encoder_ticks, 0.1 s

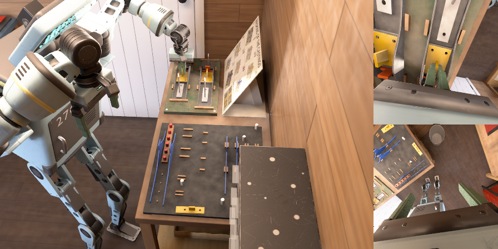R joints 139 33 -83 89 -57 115 -115, 396 -171 490, 0 0 -100, 0 -100 0, 110. L joints 92 114 -104 115 -97 67 -66, 195 594 57, -1 1 -100, -93 -38 0, 5. Torso joints 495. Base. Camera 932 -653 1124, -36 61 -70, 88 47 -5
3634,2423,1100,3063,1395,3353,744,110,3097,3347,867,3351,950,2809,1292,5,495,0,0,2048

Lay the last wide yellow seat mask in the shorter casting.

3634,2423,1100,3063,1395,3353,745,110,3096,3346,867,3352,946,2809,1295,0,495,0,0,2048
